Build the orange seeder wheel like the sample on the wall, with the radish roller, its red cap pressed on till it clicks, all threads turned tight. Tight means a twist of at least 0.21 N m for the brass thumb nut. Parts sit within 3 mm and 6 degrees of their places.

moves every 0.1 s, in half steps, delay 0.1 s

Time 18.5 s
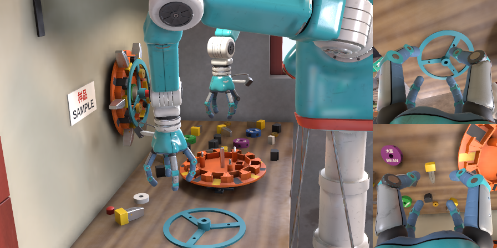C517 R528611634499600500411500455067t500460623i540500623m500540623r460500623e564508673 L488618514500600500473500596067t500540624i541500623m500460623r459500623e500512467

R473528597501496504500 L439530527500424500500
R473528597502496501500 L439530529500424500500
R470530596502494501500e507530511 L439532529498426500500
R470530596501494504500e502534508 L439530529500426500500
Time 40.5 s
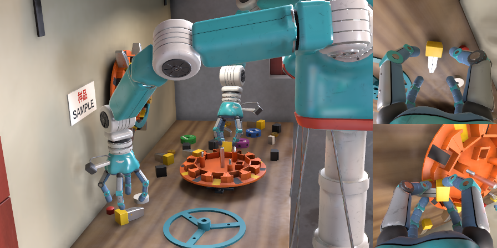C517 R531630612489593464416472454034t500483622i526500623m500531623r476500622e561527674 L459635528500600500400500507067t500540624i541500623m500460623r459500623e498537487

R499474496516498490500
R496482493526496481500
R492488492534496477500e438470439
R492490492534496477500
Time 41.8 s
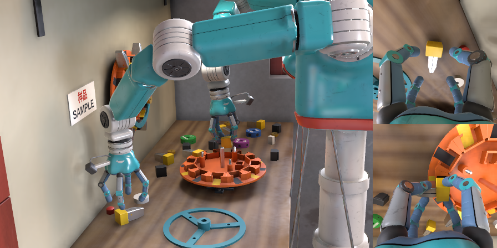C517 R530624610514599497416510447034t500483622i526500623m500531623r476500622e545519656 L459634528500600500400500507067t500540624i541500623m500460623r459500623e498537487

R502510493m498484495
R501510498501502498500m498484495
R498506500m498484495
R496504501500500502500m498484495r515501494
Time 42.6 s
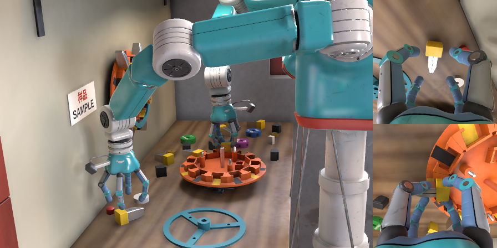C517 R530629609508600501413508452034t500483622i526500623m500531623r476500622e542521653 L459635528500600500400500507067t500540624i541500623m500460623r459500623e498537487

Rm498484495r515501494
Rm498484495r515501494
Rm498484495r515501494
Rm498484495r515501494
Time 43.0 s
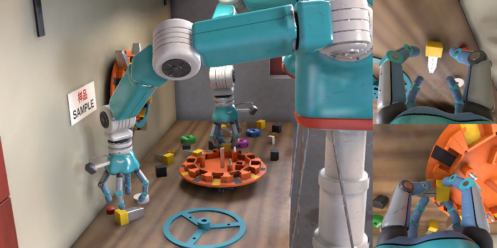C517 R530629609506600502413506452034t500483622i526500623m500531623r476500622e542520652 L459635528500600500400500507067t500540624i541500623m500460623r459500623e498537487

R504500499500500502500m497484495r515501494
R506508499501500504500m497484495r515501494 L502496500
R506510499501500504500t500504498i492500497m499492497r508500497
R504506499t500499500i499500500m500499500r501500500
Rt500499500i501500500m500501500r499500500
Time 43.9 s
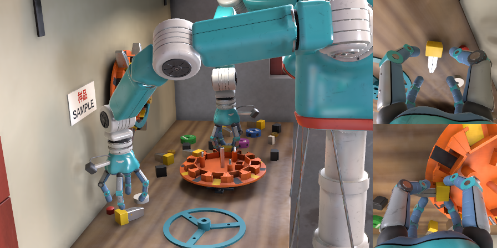C517 R530631609503600502412504452039t500480623i529500623m500533622r473500623e542522652 L459634528500600500400500507067t500540624i541500623m500460623r459500623e498537487

R502470500i508500500m500516500
R483462506500504502500t500493500m500508500r494500500
R452464516501512506500t500494500i503500500m500503500r496500500
R422476527500520508500i502500500m500498500r499500500
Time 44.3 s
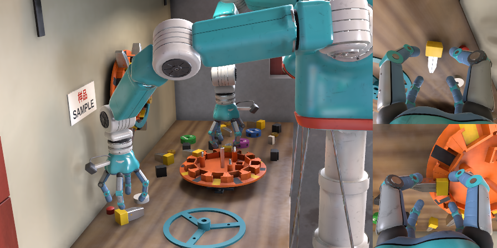C517 R529627609503600502412504453070t500464623i539500623m500547623r461500623e543518653 L459634528500600500400500507067t500540624i541500623m500460623r459500623e498537487

R405492534500526510500m500496500r499500500e500502500
R398502536500528510500m500494500
R395504534501526512500
R396504536501526512500
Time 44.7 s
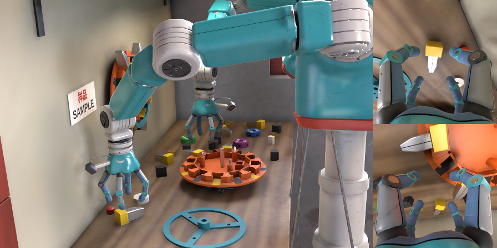C517 R510624616497600502405498469071t500460623i540500623m500544623r460500623e543518653 L459635528500600500400500507067t500540624i541500623m500460623r459500623e498537487

R396504536499528513500
R403512534499526511500e485542479
R416528529498522509500
R439538521500514508500
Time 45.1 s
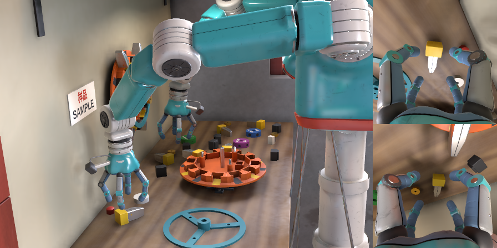C517 R488626624490599503401490489069t500460623i540500623m500542623r460500623e541527651 L459634528500600500400500507067t500540624i541500623m500460623r459500623e498537487

R472538511501508506500
R492526502
R500510500
hold
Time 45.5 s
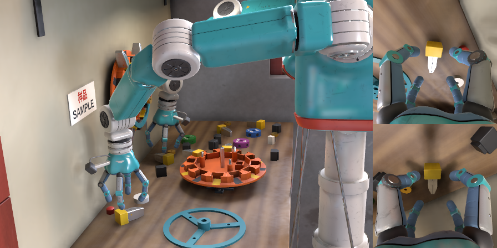C517 R479635627487599503401487496068t500460623i540500623m500542623r460500623e539537646 L459634528500600500400500507067t500540624i541500623m500460623r459500623e498537487

hold
R506514501500502500500
R509530502498504500500t500504500i496500500m500496500r504500500
R506536501t500505500i495500500m500495500r505500500
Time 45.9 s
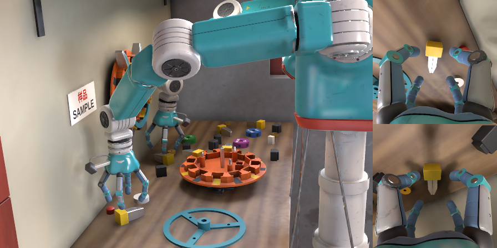C517 R480637627487599503401487497068t500460623i540500623m500542623r460500623e539540646 L459634528500600500400500507067t500540624i541500623m500460623r459500623e498537487

R502532501i495500500
R502518500t500504500i495500500m500495500r505500500
Rt500504500i495500500m500496500r505500500
Rt500504500i495500500m500496500r505500500
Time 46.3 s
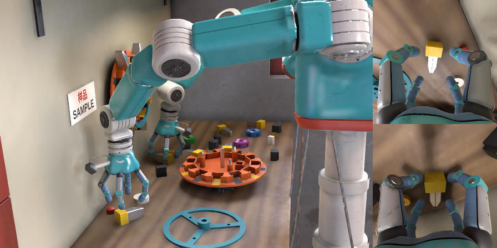C517 R480643627487599503401487498059t500465623i535500623m500537623r465500623e540544645 L459635528500600500400500507067t500540624i541500623m500460623r459500623e498537487

Rt500504500i495500500m500496500r505500500
Rt500504500i495500500m500496500r505500500
Rt500504500i495500500m500496500r504500500
Rt500499500i501500500m500496500r504500500
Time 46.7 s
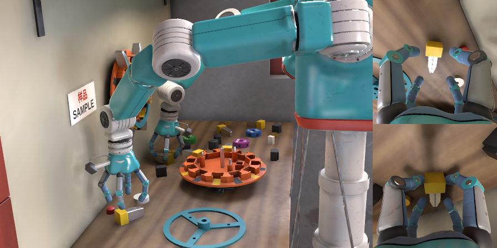C517 R480643627487599503401487498049t500469623i530500623m500532623r470500623e539544645 L459634528500600500400500507067t500540624i541500623m500460623r459500623e498537487

Rm500496500r504500500
R502498500m500496500r504500500
Rm500496500r504500500
Rm500496500r504500500
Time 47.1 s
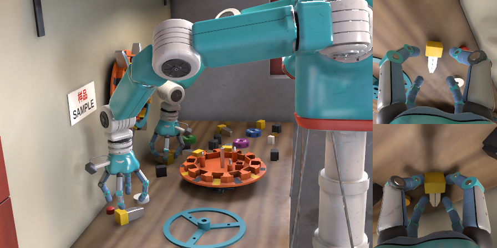C517 R480643627486599503401487498046t500468623i531500623m500528623r475500623e539544645 L459634528500600500400500507067t500540624i541500623m500460623r459500623e498537487

Ri499500500m500496500r504500500
Rm500496500r505500500
Rm500496500r505500500
R502494500t500503499i494500498m500496498r504500498
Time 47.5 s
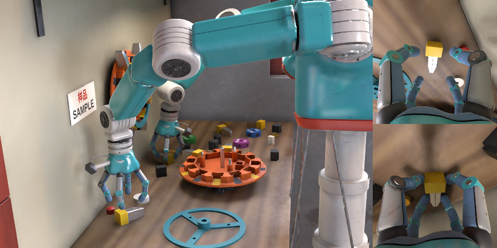C517 R480643627486599503401487498042t500468623i531500623m500524623r479500623e540544645 L459634528500600500400500507067t500540624i541500623m500460623r459500623e498537487

R508482498t500508498i488500496m500490496r510500495
R514464497t500512496i482500494m500485493r516500492e496460507
R520440489500496500500m500485493r516500492e497438513
R527422477502492500500i485500495
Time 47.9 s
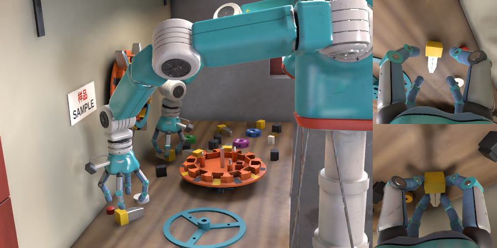C517 R482638626486599503401486498037t500471622i528500622m500522622r480500623e539539646 L459634528500600500400500507067t500540624i541500623m500460623r459500623e498537487

R533422457504482499500m500486494
R532428437504472499500
R530442421503462497500
R527456409505454497500
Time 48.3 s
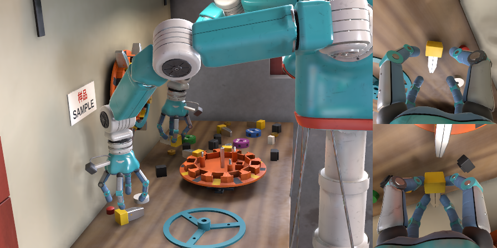C517 R489621613486599503403487477037t500471622i528500622m500521622r481500622e539522646 L459634528500600500400500507067t500540624i541500623m500460623r459500623e498537487

R527472401508448498500e479476448
R528484398508442498500e477486440
R529496400508438498500e478496435
R527508403508434498500
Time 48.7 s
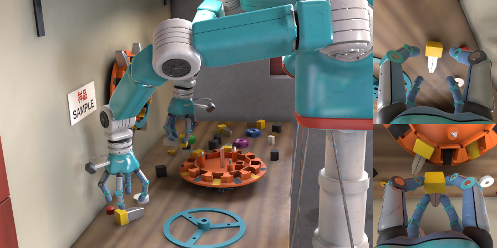C517 R494618594487599503418491443037t500471622i528500622m500521622r481500622e535518638 L459634528500600500400500507067t500540624i541500623m500460623r459500623e498537487

R525516409508436498500
R521520419508444498500
R510524448504464499500
R501526479502484500500
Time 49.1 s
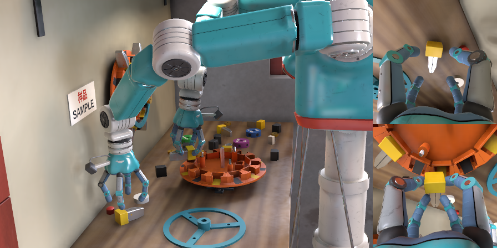C517 R498622576487599503450496413037t500471622i528500622m500521622r481500622e532522624 L459634528500600500400500507067t500540624i541500623m500460623r459500623e498537487

R499516496500494500500
hold
Ri485501495m499487494r515501493
R502496500i485501495m499487494r515501493
Ri485501495m499487494r515501493
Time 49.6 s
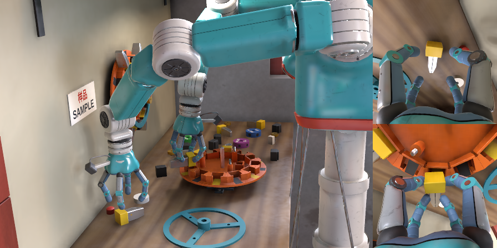C517 R498625575487599503454497411037t500471622i528500622m500521622r481500622e531526621 L459634528500600500400500507067t500540624i541500623m500460623r459500623e498537487

Ri485501495m499487494r515501493
R504496499502502500500i485501495m498487494r515501493
R507498496502504501500i485501495m498487494r515501493
R509502496502504501500i485501495m498487494r515501493
R505506497i485501495m498487495r514501494
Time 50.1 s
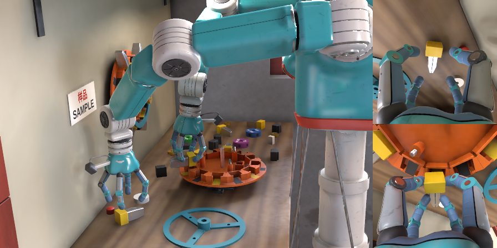C517 R498625574487599504453497412037t500471622i528500622m500521622r481500622e531526621 L459634528500600500400500507067t500540624i541500623m500460623r459500623e498537487

R503508497i485501495m498487495r514501494
R504504493i485501495m498487495r514501494
R503504495493500498500i485501495m498487494r515501493
R501508504482500494500i485501495m498487494r515501493
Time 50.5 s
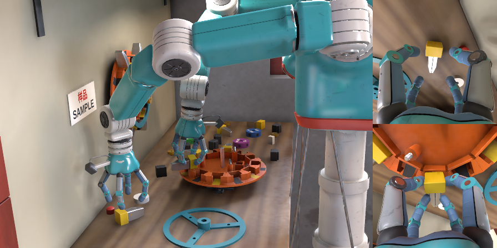C517 R499627574487599505452498412037t500471622i528500622m500521622r480500623e531527619 L459634528500600500400500507067t500540624i541500623m500460623r459500623e498537487

R501510506480500495500i485501495m498487494r515501493e504518534
R502506501489500497500i485501495m498487494r515501493e504506517
R502498500i485501495m498487495r515501493
Ri485501495m498487495r515501493
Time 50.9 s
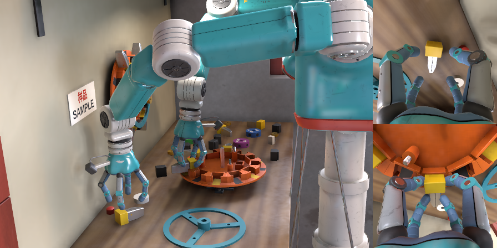C517 R498630574490599494452490413037t500471622i528500622m500521622r480500623e532530625 L459635528500600499400500507067t500540624i541500623m500460623r459500623e498537487

Ri485501495m497487495r515501493
R502500500498500500500i485501495m497487494r515501493
R502502500496500499500i485501495m497487494r515501493
R502504501496500499500t500505499i492501498m499493498r508501497
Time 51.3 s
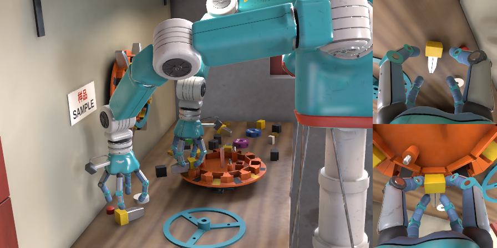C517 R498630575490599493452490413037t500471622i528500622m500521622r480500623e532530626 L459635528500600500400500507067t500540624i541500623m500460623r459500623e498537487

R502502500t500501500i499500500m500500501r501500500
R502500500t500499500i501500500m500501500r499500500
Rt500497500i502500500m500502500r497500500
Rt500496500i503500499m500503499r497500499
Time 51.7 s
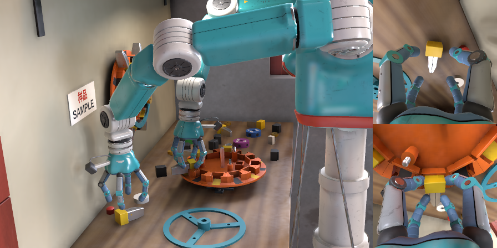C517 R498630575491599492452488413039t500470622i530500623m500523623r479500623e532531626 L459634528500600500400500507067t500540624i541500623m500460623r459500623e498537487

Rt500491501i508500500m500513500r488500500
R504490499t500489501i509500500m500513500r484500500
R502472501t500488501i505500500r487500500
R489464513500502502500t500499500i498500500m500501500r497500500
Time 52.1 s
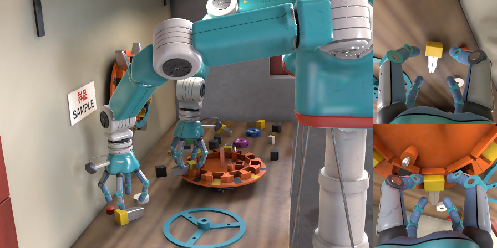C517 R499630574491599492452489413056t500463623i536500623m500532623r469500623e532530626 L459634528500600500400500507067t500540624i541500623m500460623r459500623e498537487

R469468534503508505500t500506500
R454490555508512506500t500508500
R441518570510514508500
R438536573509516510500e503530505
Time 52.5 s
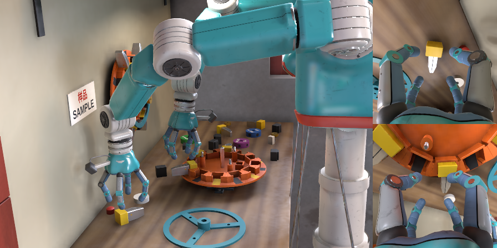C517 R492625581488599495448489415056t500464623i535500623m500534623r466500623e533527630 L459634528500600500400500507067t500540624i541500623m500460623r459500623e498537487

R439536571509516510500e501534498
R450530556508512508500
R470526536506508507500
R484514520
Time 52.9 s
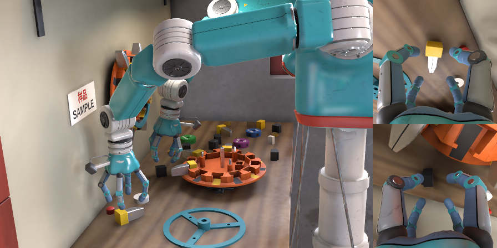C517 R480633596482598503439491421054t500466623i534500623m500533623r466500623e533535630 L459635528500600500400500507067t500540624i541500623m500460623r459500623e498537487

R496506507
hold
hold
hold
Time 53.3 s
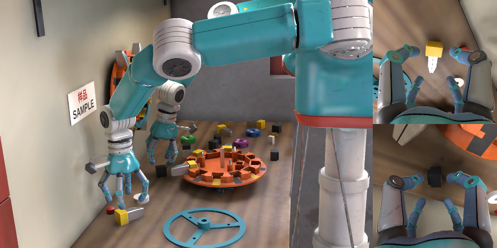C517 R477635599480598505438491422054t500466623i534500623m500533623r466500623e533537630 L459634528500600500400500507067t500540624i541500623m500460623r459500623e498537487

hold
R502496500
R501494498
hold
R502496500
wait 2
R505514503502490500500
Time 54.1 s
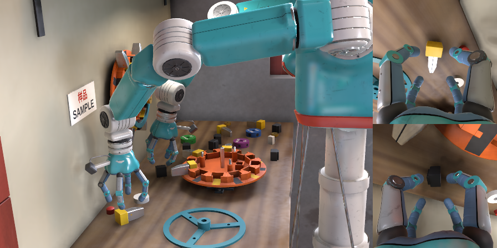C517 R477635599480598505438491422054t500466623i534500623m500533623r466500623e533537630 L459634528500600500400500507067t500540624i541500623m500460623r459500623e498537487

R505532505504482499500t500504500i496500500m500497500r504500500
R505538503502486500500t500505500m500496500r505500500
R502532501t500505500i496500500m500496500
R502520500t500505500i496500500m500496500r505500500
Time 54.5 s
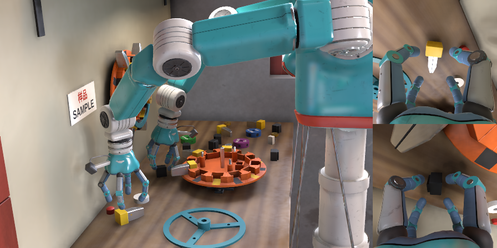C517 R478642600480598504446493416047t500470623i531500623m500531623r470500623e534544629 L459634528500600500400500507067t500540624i541500623m500460623r459500623e498537487

Rt500505500i496500500m500496500r505500500
Rt500505500i496500500m500496500r505500500
Rt500505500i496500500m500496500r505500500
Rt500505500i496500500m500496500r505500500
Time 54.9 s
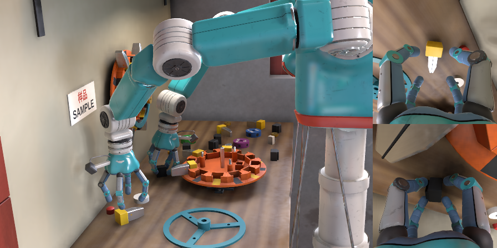C517 R478644600480598504446492416038t500476623i527500623m500527623r474500623e534545628 L459634528500600500400500507067t500540624i541500623m500460623r459500623e498537487

Rt500505500i496500500m500496500r505500500
Rt500501500i499500500m500499500r501500500
Rt500504498i493500498m500493498r507500497
Rt500509496i487500495m500487495r514500494
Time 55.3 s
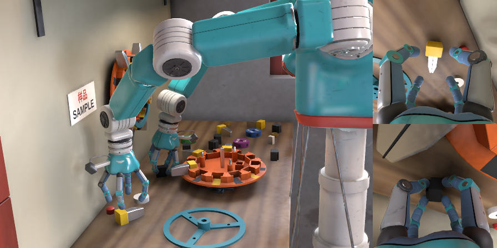C517 R478644600480598504446492416033t500478624i525500623m500525623r477500624e534545629 L459634528500600500400500507067t500540624i541500623m500460623r459500623e498537487

Rt500512494i483500493m500484493r517500492
R502494500i485500493
R502478500502498501500m500487494
R506460499502492500500
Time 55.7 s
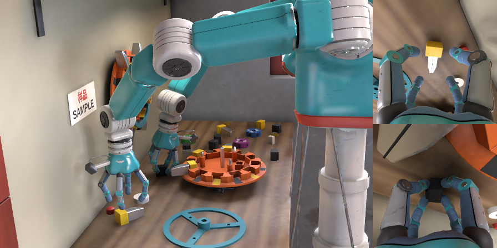C517 R478643600480598504446493416028t500480623i523500622m500522622r478500623e534545629 L459634528500600500400500507067t500540624i541500623m500460623r459500623e498537487

R522450490503470495500i486500494m500488495e496448516
R541446482506448492500
R553448474508432492500
R557452473508424492500
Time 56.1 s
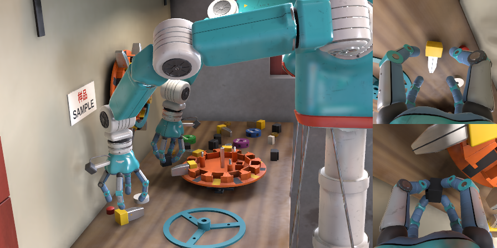C517 R485632596483598502478498403028t500480623i523500622m500522622r478500623e534532633 L459634528500600500400500507067t500540624i541500623m500460623r459500623e498537487

R557454473506424490500
R555454472506424490500e505458511
R553462473504426493500e504462507
R548474476503434495500e503472505
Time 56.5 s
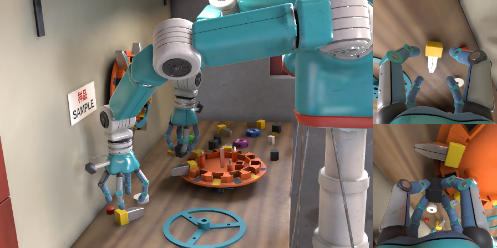C517 R496624591488599499528502404028t500480623i523500622m500522622r478500623e534524635 L459634528500600500400500507067t500540624i541500623m500460623r459500623e498537487

R533500484501456496500
R517520492500480498500
R508520498
R502506500
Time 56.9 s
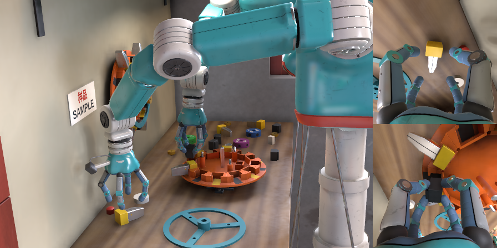C517 R501625588491600497553502415028t500480623i523500622m500522622r478500623e534523636 L459634528500600500400500507067t500540624i541500623m500460623r459500623e498537487

hold
hold
R500500502500494500500i486499494m499488495r516499492 L503504497500508500500
R500504502502488500500i486499494m499488495r516499492 L503512495500514500500
R500506502i486498494m499488495r516498493 L505522495500516500500
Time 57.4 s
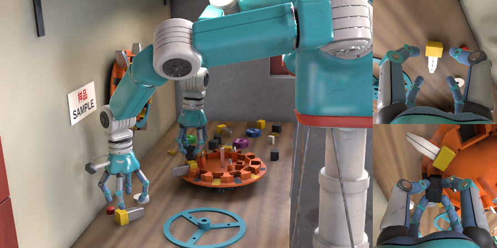C517 R501626588491600496555502417028t500480623i523500622m500522622r478500623e534524636 L459635528500600500401500511067t500540624i541500623m500460623r459500623e499538487

R502508500i486498494m499488495r516498493 L503528497500512500500t500495500i496500500m500504500r504500500
R501506496i486498494m499488495r516498493 L504526499500506500500t500494500i495500500m500505500r505500500
R500504492498500500500i486498494m498488495r516498493 L504520499t500494500i495500500r505500500
R503508497486500503500i486498494m498488495r516498493 L502510500t500494500i495500500m500505500r505500500
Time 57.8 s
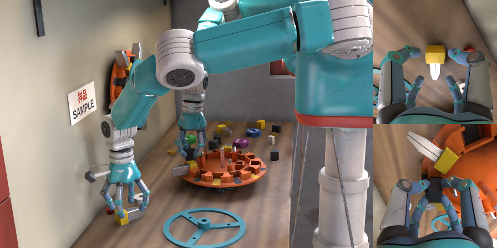C517 R501628588491600497557502418028t500480623i523500622m500522622r478500622e534526635 L459641527500600499402501518061t500537624i538500623m500462623r462500623e500543488

R506512507477500506500i486498494m498488495r516498493 Lt500494500i494500500m500505500r506500500
R505506505483500504500i486498494m498488495r516498493 Lt500494500i494500500m500505500r506500500
Ri486498494m498488495r516498493 Lt500494500i494500500m500505501r506500500
R503498497i486498494m498488495r516498493 Lt500499499i499500499m500505500r506500499
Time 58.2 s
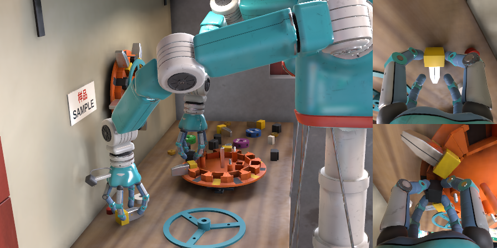C517 R501630589489598486557495418028t500480622i523500622m500522622r478500622e536528641 L459643528500600499402501518049t500530624i532500624m500468623r468500623e500544488

Ri486498494m498488495r516498493 Lm500505500r506500500
Ri486498494m498489495r516498493 Lm500506500r505500500
Ri486498494m498489495r516498493 Lm500505500r505500500
Ri486498494m498489495r516498493 Li500500501m500506500r505500500
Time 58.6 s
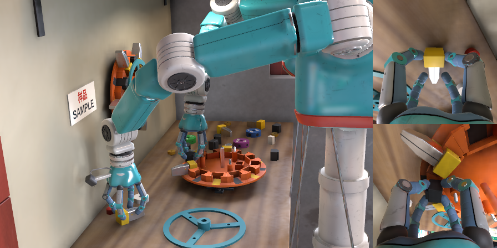C517 R501630588488598486557495418028t500480622i523500622m500522622r478500622e536529641 L459643528500600499402500518043t500529623i532500623m500473623r474500623e500544488

Ri486498494m498489495r516498493 Lm500506500r505500500
Ri486498494m498489496r516498493 Lt500500501m500506500r505500500
Ri486497494m498489496r516497493 Lt500498500i496500499m500504499r503500499
Ri486497494m498489496r516497493 Lt500493498i489500497m500510496r509500496
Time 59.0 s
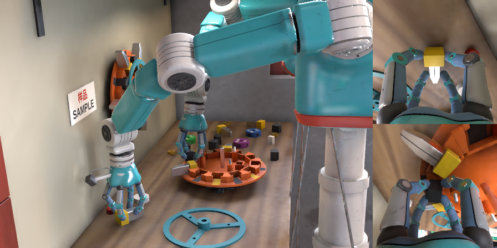C517 R501630588488598486557495418028t500480622i523500622m500522622r478500622e536529641 L459643528500600499402500518038t500530624i533500624m500478624r479500624e500544488

Ri486497494m498489495r516497493 Lt500489495i483500494m500515492r515500492
Ri486497494m498489495r516497493 L502494500t500488495i484500494m500517491r516500491
R504498501496500501500i486497494m498489495r516497493 L502478500500502500500i485500495r516500493
R504500501494500501500t500508497i490498496m498492497r512498495 L507460502500508500500r515500493
Rt500503499i496499499m499497499r504499499 L528456514502532500500
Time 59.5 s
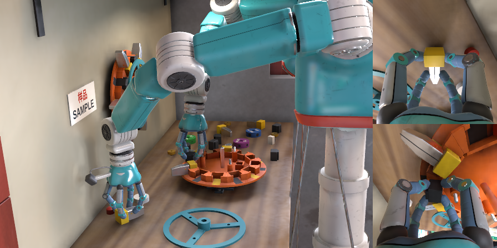C517 R501630588488598485557494418028t500480622i523500622m500521622r478500622e536529641 L459641527501600499402501518034t500527622i530500623m500479623r480500622e500543488

R504500499t500499500i501500500m500501500r499500500 L551462522501558498500
Rt500498500i502500500m500502500r498500500 L565470529501574496500
Rt500497500i504500500m500503500r497500500 L567474531501578496500
Rt500497500m500503500 L568478533501580496500
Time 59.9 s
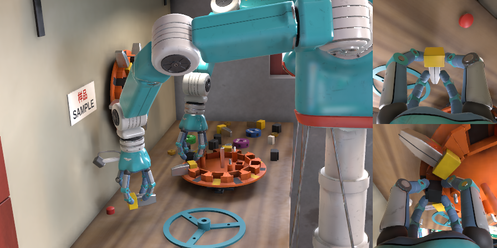C517 R501630588488598484557493418032t500477623i524500622m500523622r475500623e537529642 L470633533503600499419502559034t500527622i530500623m500479623r480500622e498533486

R502496500m500502500 L568478533503580495500
R502480500i504500501 L570478532503578495500
R501462504t500496500i507500501m500503500r497500500 L568476533503578495500
R500448525500498500500t500487500i514500501m500512501r489500500e512456522 L568476533505580495500
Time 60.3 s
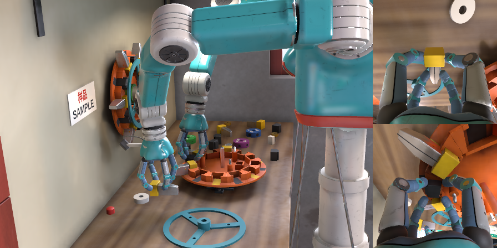C517 R501629588488598484557493418037t500475623i526500622m500526622r474500623e537528642 L483630539505600499460503591034t500527622i530500623m500479623r480500622e498529487

R498448552502496500500t500482500i517500501m500518501r483500500 L568478533505580495500e503484522
R499474579506494501500i513500500r485500500 L568478533505578495500
R497504597508494500500t500492500 L568478533507578494500
R497520606508492498500 L568478533507578494500
